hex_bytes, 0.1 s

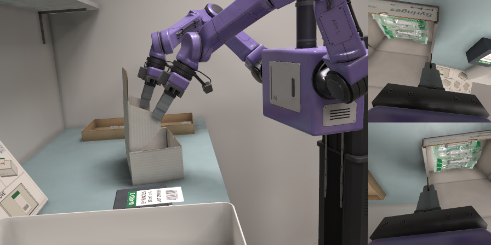R -148 202 1228, -37 92 -11, 29 1 -96, 3. L -86 197 995, -56 82 -8, 14 0 -99, 3. Base. Camera 391, -2 22 98, 100 7 0

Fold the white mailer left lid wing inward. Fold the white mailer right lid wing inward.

84180E81782476C84DEFA83F7EA8137C87767BFEF6800800800
